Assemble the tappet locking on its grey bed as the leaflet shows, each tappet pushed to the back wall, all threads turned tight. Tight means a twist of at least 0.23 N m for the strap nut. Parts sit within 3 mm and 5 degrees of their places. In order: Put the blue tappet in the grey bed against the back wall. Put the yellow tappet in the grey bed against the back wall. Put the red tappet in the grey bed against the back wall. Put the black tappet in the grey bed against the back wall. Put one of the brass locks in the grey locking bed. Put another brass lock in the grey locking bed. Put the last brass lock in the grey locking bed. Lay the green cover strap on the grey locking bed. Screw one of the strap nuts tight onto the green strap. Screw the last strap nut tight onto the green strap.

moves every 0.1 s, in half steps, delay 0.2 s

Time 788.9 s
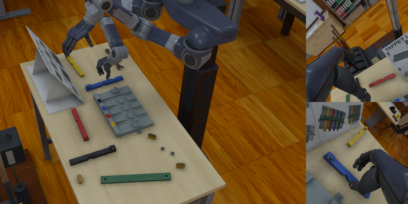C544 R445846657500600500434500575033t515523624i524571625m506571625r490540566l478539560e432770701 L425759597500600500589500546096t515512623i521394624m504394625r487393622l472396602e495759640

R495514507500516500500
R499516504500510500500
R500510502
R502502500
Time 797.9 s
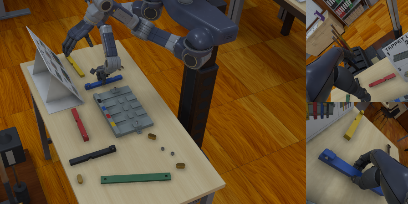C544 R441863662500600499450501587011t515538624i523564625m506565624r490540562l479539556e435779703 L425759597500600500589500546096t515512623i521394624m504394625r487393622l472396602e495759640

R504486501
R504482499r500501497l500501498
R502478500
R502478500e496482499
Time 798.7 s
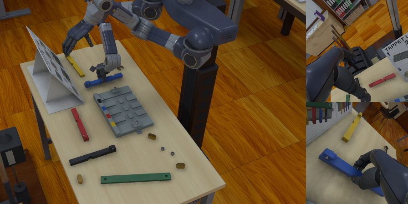C544 R441859662500600500450500587011t515538624i523565625m506565625r490541557l479541552e435777704 L425759597500600500589500546096t515512623i521394624m504394625r487393622l472396602e495759640

hold
R504492499
R504486499
R503476497500498502500
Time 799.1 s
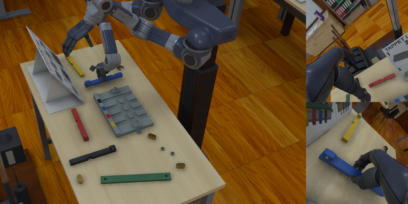C544 R441858662500600499451501587011t515538624i523565625m506565625r490543556l478542551e435777704 L425759597500600500589500546096t515512623i521394624m504394625r487393622l472396602e495759640

R505466497500496502500
R508456492500486500500
R515452486500470500500e492464490
R520460481502458500500e490464482
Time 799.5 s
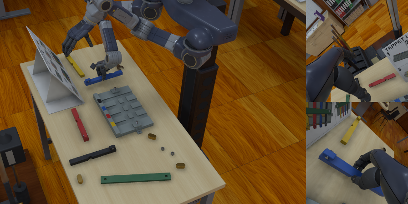C544 R442853661500600499448500585011t515538624i523565625m506565625r490543556l478542551e434775704 L425759597500600500589500546096t515512623i521394624m504394625r487393622l472396602e495759640

R522472479500452500500e493468479
R523484476500450500500e492472481
R525492476500450500500e493478479
R525494476500448500500t502525489e495478479
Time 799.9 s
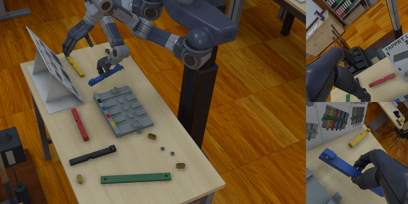C544 R445847657500600499423500564011t515538624i523565625m506565625r490543556l478542551e432768701 L425759597500600500589500546096t515512623i521394624m504394625r487393622l472396602e495759640

R523494476500448500500e496474480
R523494476500450500500e498484490
R523494476500450500500e501496504
R523494476500450500500e501492504
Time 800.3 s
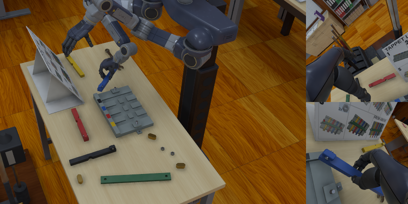C544 R450847652500600500404500529011t514538624i523564625m506565625r490543556l478542551e431763696 L425759597500600500589500546096t515512623i521394624m504394625r487393622l472396602e495759640

R524496478500450500500e502494510
R525496476498448500500e503492514
R525494476498448500500
R523492476500450500500
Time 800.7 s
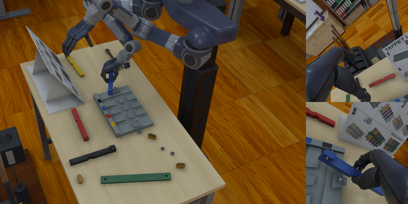C544 R455847647501600500400501491011t514538624i523564625m506565625r490543556l478542551e431763696 L425759597500600500589500546096t515512623i521394624m504394625r487393622l472396602e495759640

R523494476500450500500
R525494476500448500500e504478518
R526494478500448500500e506494538 Le495500497
R523494476498450500500e508496545
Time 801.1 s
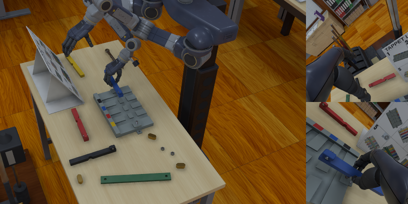C544 R460847642501600500412501452011t514538624i523564625m506565625r490543556l478542551e431758696 L425759597500600500589500546096t515512623i521394624m504394625r487393622l472396602e495759640

R523494476498450500500e506486538
R523496476500450500500e504474518
R523494476500450500500e503468512
R523492474500450498500e506470507
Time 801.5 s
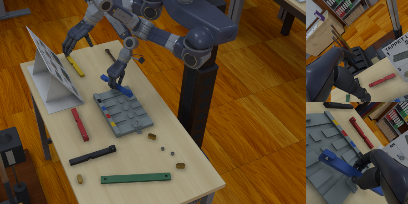C544 R464847637500600500437500422011t514538624i523564625m506565625r490543556l478542551e432757704 L425759597500600500589500546096t515512623i521394624m504394625r487393622l472396602e495760640

R523494476498450498500e503460493
R523496476498448500500e500456473
R525494476500448500500e498452466
R523494476500450500500e501454459
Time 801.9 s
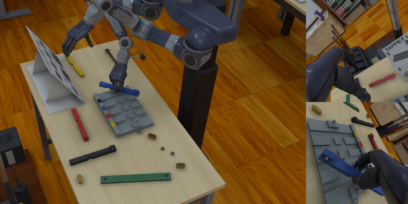C544 R469847632500600500472500404011t514538624i523564625m506565625r490543556l478542551e432750704 L425759597500600500589500546096t515512623i521394624m504394625r487393622l472396602e495760640

R523494476500450500500
R523496476500450500500
R523502476500450500500
R522510479500454498500
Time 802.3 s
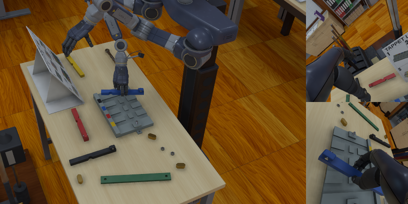C544 R474847626500600501511501401011t514538624i523564625m506565625r490543556l478542551e432741694 L425759597500600500589500546096t515512623i521394624m504394625r487393622l472396602e495760640

R519516483500462498500
R516522488500472500500
R510526492500484500500
R505518497
